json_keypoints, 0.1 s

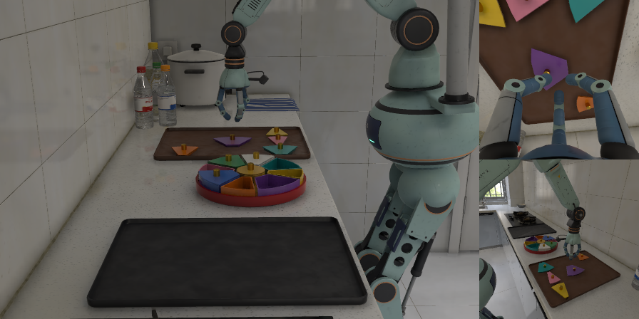R 509 -43 100, 0 0 -100, 64 77 0, 26, tips 0 -22 147, 18 10 146, -18 10 147. Base. Camera 495 1697 514, 0 -95 -30, -100 0 -1
{"arm": {"points": [508.1, -43.1, 220.2, 493.7, -60.4, 100.2, 523.3, -25.2, 100.3], "thumb": [0.0, -21.7, 146.7], "index": [17.8, 10.4, 146.3], "middle": [-18.0, 10.2, 146.7]}, "base": [0.0, 0.0, 0.000]}

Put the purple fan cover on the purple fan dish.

{"arm": {"points": [511.1, -57.1, 217.2, 496.8, -77.0, 97.1, 526.1, -36.6, 97.3], "thumb": [0.0, -23.1, 146.8], "index": [19.8, 11.5, 146.6], "middle": [-20.0, 11.5, 147.0]}, "base": [0.0, 0.2, 0.000]}
